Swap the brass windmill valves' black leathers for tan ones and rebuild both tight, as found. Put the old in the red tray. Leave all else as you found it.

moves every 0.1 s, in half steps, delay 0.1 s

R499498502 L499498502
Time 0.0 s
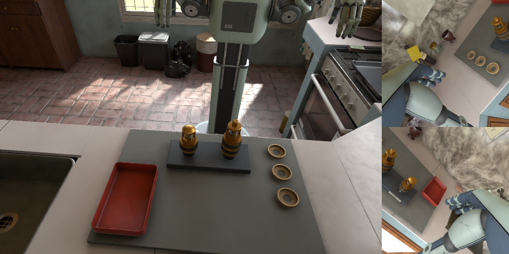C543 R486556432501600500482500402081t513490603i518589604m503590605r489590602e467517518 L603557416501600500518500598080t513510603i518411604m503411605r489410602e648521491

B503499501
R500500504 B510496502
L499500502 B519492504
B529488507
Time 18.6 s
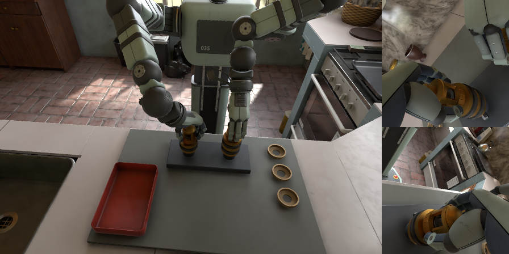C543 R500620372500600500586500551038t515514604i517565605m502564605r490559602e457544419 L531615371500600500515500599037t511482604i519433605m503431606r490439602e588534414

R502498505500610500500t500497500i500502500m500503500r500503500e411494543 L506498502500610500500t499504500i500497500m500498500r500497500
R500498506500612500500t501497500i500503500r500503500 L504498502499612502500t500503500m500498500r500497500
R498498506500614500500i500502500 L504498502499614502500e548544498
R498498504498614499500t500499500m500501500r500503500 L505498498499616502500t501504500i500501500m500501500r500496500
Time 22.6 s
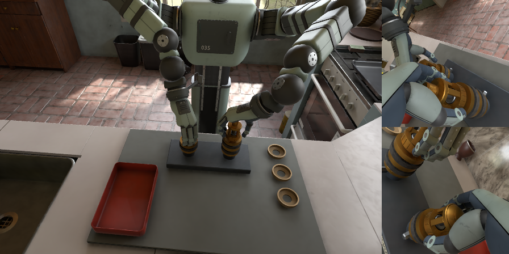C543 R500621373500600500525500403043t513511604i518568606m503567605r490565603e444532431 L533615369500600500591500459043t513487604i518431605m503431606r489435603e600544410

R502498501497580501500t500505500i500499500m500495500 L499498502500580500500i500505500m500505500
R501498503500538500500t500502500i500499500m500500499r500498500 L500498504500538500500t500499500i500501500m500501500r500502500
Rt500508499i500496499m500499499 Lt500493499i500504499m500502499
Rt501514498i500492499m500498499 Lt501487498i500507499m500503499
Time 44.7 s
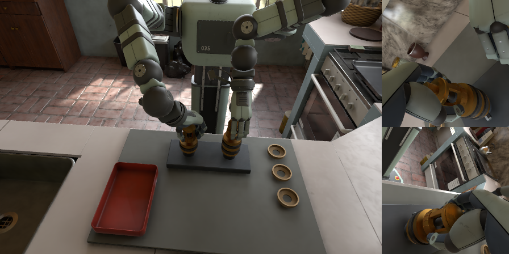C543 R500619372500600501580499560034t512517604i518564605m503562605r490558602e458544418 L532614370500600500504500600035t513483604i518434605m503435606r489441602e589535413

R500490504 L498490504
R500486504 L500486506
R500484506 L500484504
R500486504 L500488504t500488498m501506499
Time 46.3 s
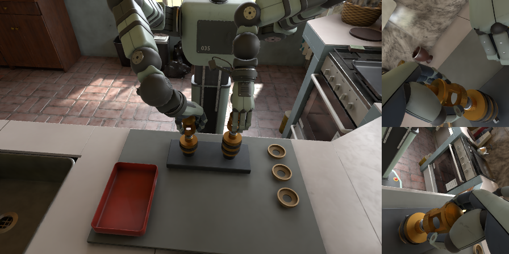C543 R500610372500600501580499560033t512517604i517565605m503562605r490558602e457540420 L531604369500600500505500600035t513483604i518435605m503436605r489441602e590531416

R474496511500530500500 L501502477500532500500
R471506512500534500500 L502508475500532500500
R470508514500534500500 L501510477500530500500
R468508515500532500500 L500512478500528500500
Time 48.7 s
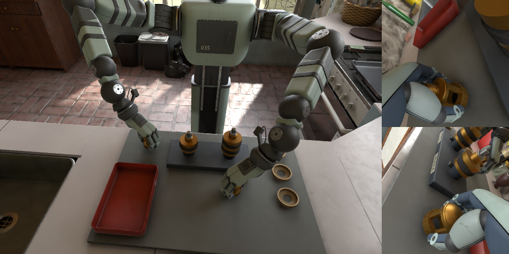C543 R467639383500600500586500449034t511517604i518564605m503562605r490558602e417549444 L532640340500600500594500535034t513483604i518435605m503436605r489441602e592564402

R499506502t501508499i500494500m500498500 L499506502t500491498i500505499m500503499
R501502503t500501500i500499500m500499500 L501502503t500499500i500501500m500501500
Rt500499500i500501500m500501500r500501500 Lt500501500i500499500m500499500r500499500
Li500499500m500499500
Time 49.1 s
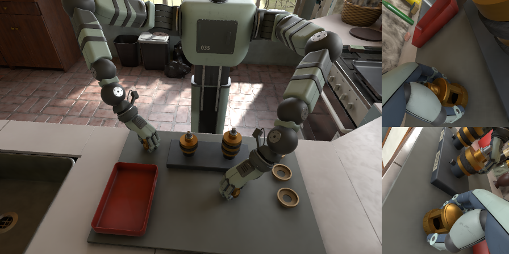C543 R466641383500600500586500449035t511516604i518565605m503563605r490558602e417550443 L531642339500600499594500535035t513484604i518435605m503436605r489441602e591565402

R501492503t500499500i500501500m500501500r500502500 L503494503i500499500m500498500r500498500
R501478503i500501500m500502500r500502500 L503480503t500501500i500499500r500498500
R501456503t500496500i500505500m500505500r500505500e496488514 L503460503t500504500i500495500m500495500r500495500
R501434503t501494500m500505500r500509500 L502438505t500506500m500496500r500492500
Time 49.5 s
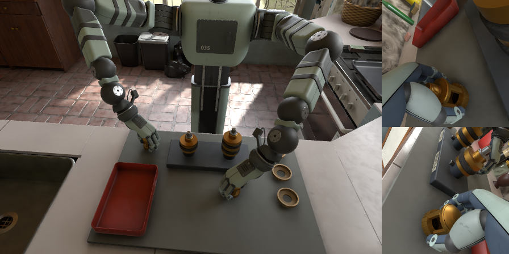C543 R466639383500600500586500449038t511515604i518566605m503564605r490560602e417549444 L531640339500600500594500535038t513485604i518433605m503434605r489440602e591564402

R502424496r500509500 L499428508t500504500i500498500m500498500
R499422482t502497500i499500500 L492432514t500505500i500496500m500497500r500492500e500472506
R496426464500500500500t501499500 L478448526t500507500i500493500m500494500r500491500
R492430442 L457466545t500509500i500492500m500492500r500490500
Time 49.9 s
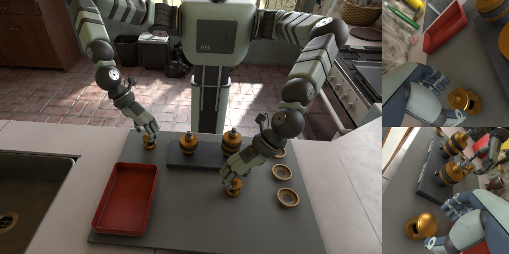C543 R466625381500600500586500449048t512509604i518571605m503569605r490569602e417543448 L531627341500600499594500535047t512490604i518429605m503430605r489432602e593556404

R491440438 L442474562i500495500
R493456454 L432476574i500499500
R497472475 L429474577r500499500
R499486491 L428474578
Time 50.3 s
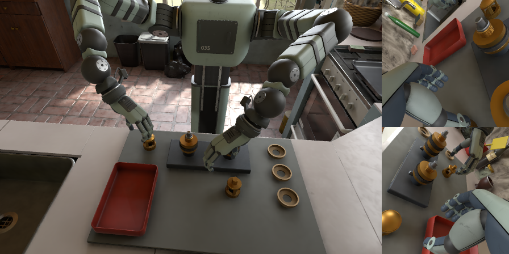C543 R464613370500600500586500450048t512509604i517570605m503569605r490570602e422539444 L520621351500600500594500535063t512498604i518422605m503423605r489422602e592551405

R500496500 L432476576
L435478573
L444482561
L460486544e474496500
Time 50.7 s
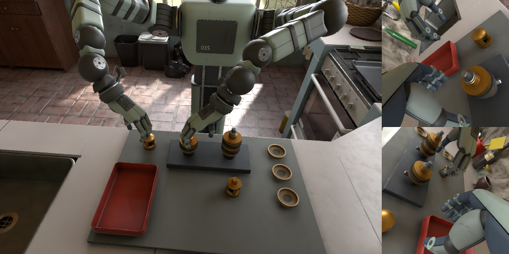C543 R464611368500600500586500450048t512509604i517570605m503569605r490570602e423539444 L505616367500600500594500535064t512499604i518422605m503423605r489422602e587546407

L478492526
L495496513
hold
hold
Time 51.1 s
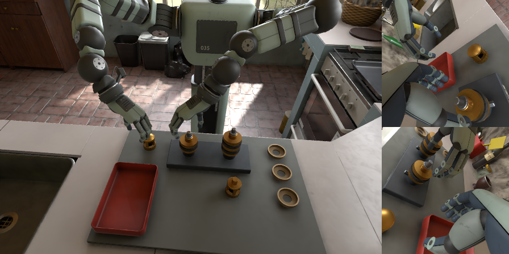C543 R464612368500600500586500449048t512509604i517570605m503569605r490570602e423539444 L498615373500600500594500535064t512499604i518422605m503423605r489422602e584544407

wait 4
L504500502
hold
L504498502
hold
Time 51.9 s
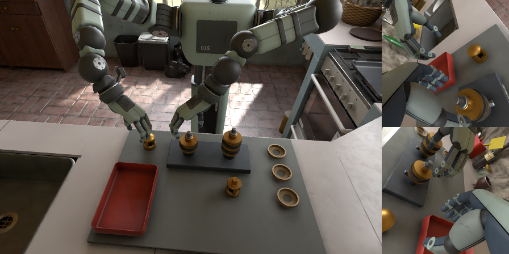C543 R464612368500600500586500449048t512509604i517570605m503569605r490570602e423539444 L499615373500600500594500535064t512499604i518422605m503423605r489422602e584545407

L504498502
L507508503
L511518505
L510536502
L506548500t500497500i500503500m500501500r500502500
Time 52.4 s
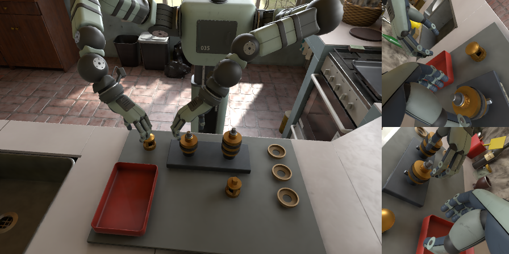C543 R464612368500600500586500449048t512509604i517570605m503569605r490570602e423539444 L500617373500600500594500535064t512499604i518422605m503423605r489422602e585545407

L504544502t500494500i500506500m500505500r500505500
L503530503t500494500i500506500m500508500r500505500
L503516503t500494500i500506500m500505500r500505500
Lt500495500i500501500m500505500r500505500
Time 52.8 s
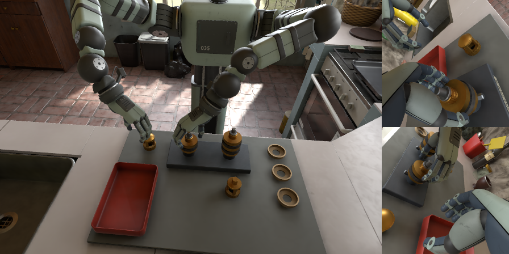C543 R464612368500600500586500449048t512509604i517570605m503569605r490570602e423539444 L500625373500600500594500535053t513494604i518427605m503428605r489426602e585550405

Lt500498500i500502500m500501500r500506500
Lt500494500i500504500m500502500r500505500
Lt501488499i500508500m500503499
L503496503t501484498i499511499m500505499
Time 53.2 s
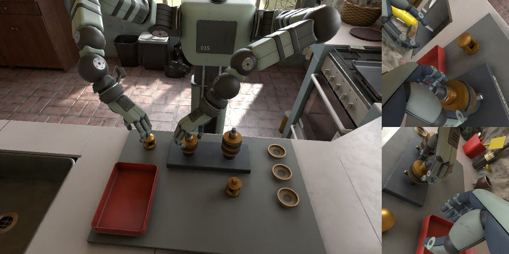C543 R464612368500600500586500449048t512509604i517570605m503569605r490570602e423539444 L500626373500600500594500535049t512490604i518428605m503428605r489433602e585550405

L503484503
L501466503t501484498i499513499m501508499r500503500
L501438503
Rt500499500i500501500m500502500r500501500 L503422503e503466514
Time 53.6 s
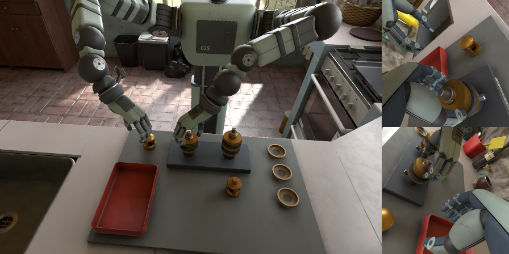C543 R464612368500600500586500449048t512509604i517570605m503569605r490570602e423539444 L500622373500600500594500535047t513489604i518429605m503429605r489434602e585548405

R513498505t500495500i500504500m500505500r500505500 L508420501i500512499e507470514
R530500506t500492500i500508500m500508500r500508500 L517432496
R557500509t500491500i500509500m501509500r500509500 L541460480
R580500510 L567488465
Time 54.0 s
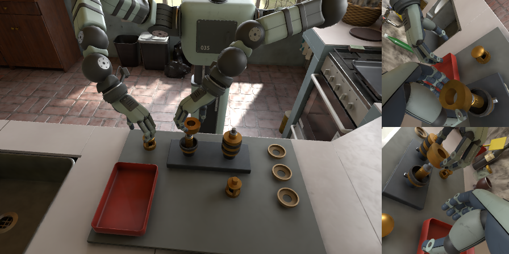C543 R467612369500600500586500449059t512504605i517575605m503575605r489576602e424539443 L502607372500600500594500535047t513490604i518430605m503430605r489436602e587542409

R597500512 L589506453
R603500513m500501500 L598510448
R599502513 L600510448
R590506514e537500468 L597512449
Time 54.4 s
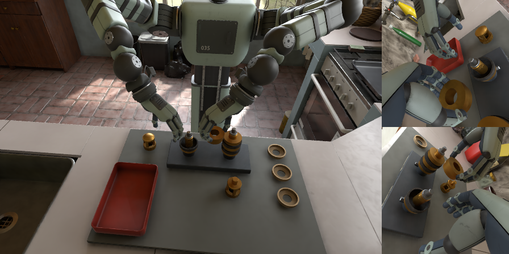C543 R487612371500600500586500449068t512499604i517580605m504579605r489580602e430536439 L520609362500600500594500535047t513490604i518430605m504430605r489436602e597542410

R568508513e529504471 L589518453
R544506510e522504479 L581528456
R522502505 L581536456
L585544453
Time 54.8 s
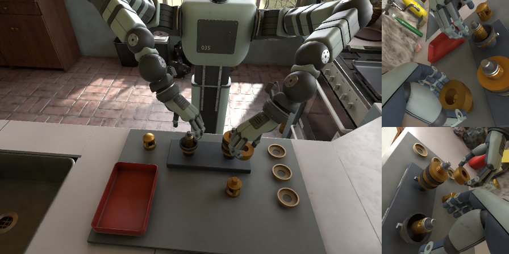C543 R500614373500600500586500449068t512499604i517580605m504579605r489580602e436536434 L539614351500600500594500535047t513490604i518430605m504430605r489436602e605546411

L587546452500500500500
L586548454
L586546454
L583544457
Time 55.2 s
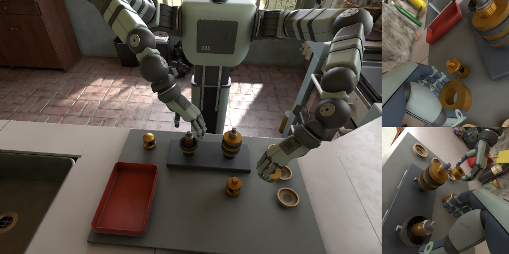C543 R500614372500600500586500449068t512499604i517580605m504579605r489580602e436536433 L557625341500600500594500535047t513490604i518430605m504430605r489436602e609553410

L564532466
L541520480
L518508492t502482497i499511499m500506499
L506500500
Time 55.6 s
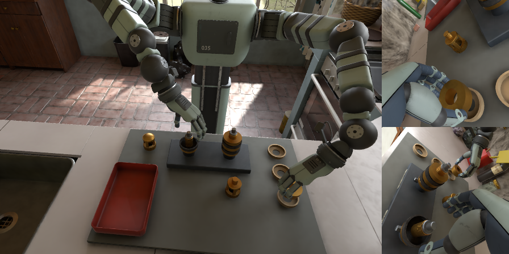C543 R500614372500600500586500449068t512499604i517580605m504579605r489580602e436536433 L569631334500600500594500535047t513490604i518430605m503430605r489436602e608560408

hold
hold
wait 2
R498500504 L497496503
R497500503 L496496505
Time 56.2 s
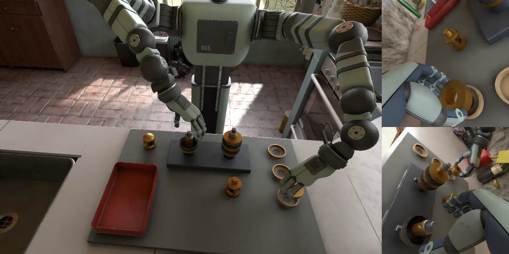C543 R500614372500600500586500449068t512499604i517580605m504579605r489580602e436536433 L570631334500600500594500535046t513489604i518430605m503430605r489436602e608560407

R497500503 L496496505
hold
hold
hold
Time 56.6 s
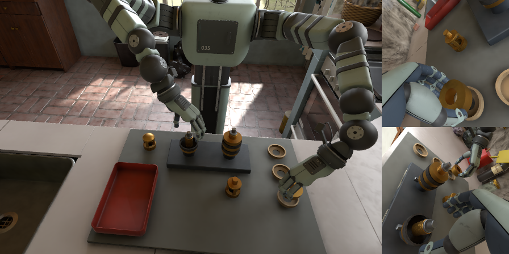C543 R500614372500600500586500449068t512499604i517580605m504579605r489580602e436536433 L569631334500600500594500535046t513489604i518430605m503430605r489436602e608560407

R498512504 L501506503
R498530504 L502518501t500483497
R500550504 L502528501
R501558503t501502500i500499500m500498500r500498500 L499530502
R498552504t501505500i500495500m500495500r500495500 L500522504
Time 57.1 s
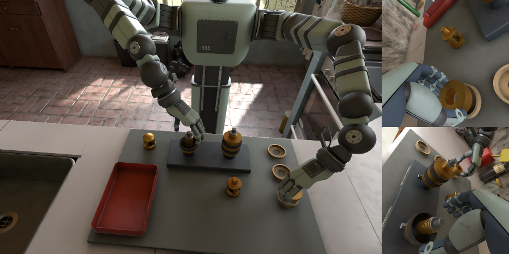C543 R500620373500600500586500449068t512499604i517580605m504579605r489580602e436538431 L569635334500600500594500535047t513489604i518430605m503430605r489436602e607562407

R498536504t500508500i500492500m500491500r500492500 L498514504t500487499i500508500m500504500
R500518506t500505500i500495500m500495500r500495500 Lt500496500i500503500m500501500
Rt500505500i500496500m500495500r500495500 Lt500501500i500499500m500499500
Rt500501500i501500500m499500500r500496500 Lr500499500
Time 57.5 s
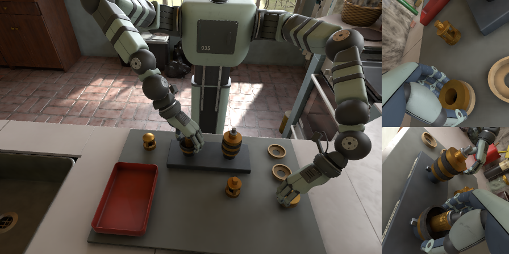C543 R500628373500600500586500449055t513505604i517573605m504572605r490573602e437542428 L569639334500600500594500535048t513490605i518430605m503430605r489436602e607565406

Rt501507500i500496500m500498500r500495500 Lt501500500i500499500m500499500r500498500
Rt501513500i500493500m500496500 Lt500501500i500499500m500499500
R499496502t501518499i499490500m500494500 L500500504t500503500i500497500m500497500r500496500
R499484502m500495499 L500504504t500508500i500494500m500494500r500491500
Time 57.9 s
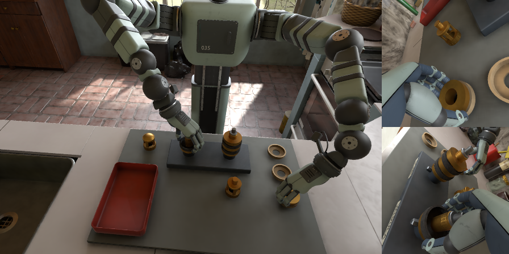C543 R500628373500600500586500449053t513507605i518572605m503572605r490568602e437542428 L569639334500600500594500535051t513492605i518428605m503428605r489434602e607565406

R499468502t501517498i500489499m500493499r500498500 L502510505t500509500i500492500m500492500r500487500
R499446502m501493499 L502514505i499495500r500489500
R499430502i500489499 L502514505t500497500i499503500m500503500r500504500
R499426502t500517498 L500508504i500507500r500505500
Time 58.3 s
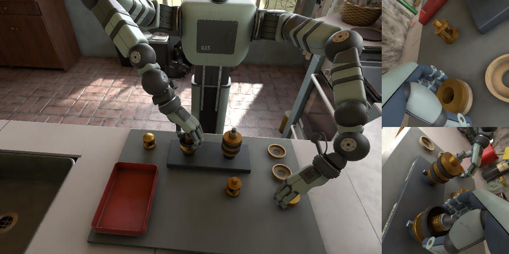C543 R500622373500600500586500449051t513508605i518572605m503572605r490567602e437539430 L570641334500600500594500535067t513500605i518421605m503421605r489422602e607566406

R496432498500502500500e499478519 Li500505500
R484458491500506500500 Lt500496500i500499500m500501500r500503500
R471486481500512500500 Lt500496500m500499500r500503500
R451512467500518500500 Lt500496500
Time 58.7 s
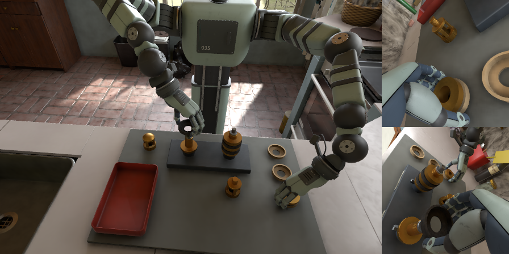C543 R499609372500600500585500448051t513508605i518572605m504571605r490566602e436534435 L570642334500600500594500535058t513495605i518424605m503425605r489428602e607567406

R435526453500524500500 Lt500499500i500502500m500501500r500501500
R423534446500528500500 Lt500494500i500505500m501504500
R419534445500530500500 L497496503t501488499i500509500m501506499
R419536445499532502500 L487488510t501484498i500510500m500506499
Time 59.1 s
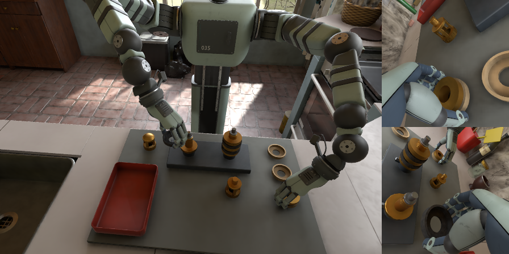C543 R486614362501600500576500435051t513508605i518572605m504571605r490566602e433538434 L570642334500600500594500535054t513492605i518425605m503425605r489430602e607567406

R422536444497532501500 L474476520e503488503
R422534444498530499500 L453456530t501483498i500511500m500507500r500503500e508474508
R419534445500530500500 L435438542e507464509
R422534448499530502500 L422428548e499458508
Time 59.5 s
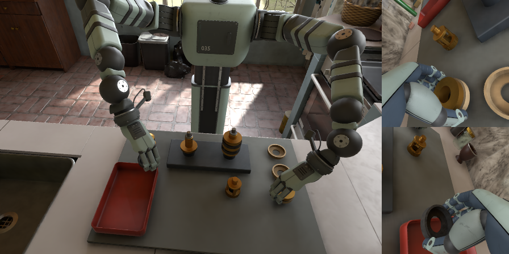C543 R470622350501600500559500420051t513508605i518572605m504571605r490566602e432545431 L565639337500600500594500535051t513490605i518426605m503426605r489431602e609563407

R429532453497528501500 L419430549m500507499e491458507
R446522462497522501500 L419432549
R467514475500514500500 L419430549
R485504489 L418432550
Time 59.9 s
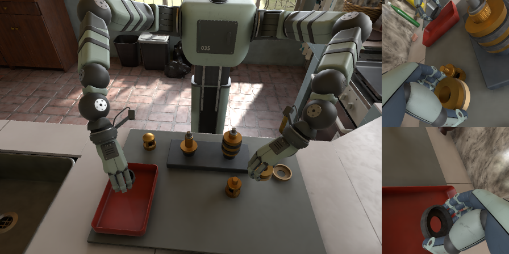C543 R455628339500600500543500410051t513508605i518572605m504571605r490566602e433552426 L548625346500600500594500535051t513490605i518427606m503427606r489433602e609554410

R496500500 L418436550
R500498504497500501500 L415446553
L410458556
L405478556
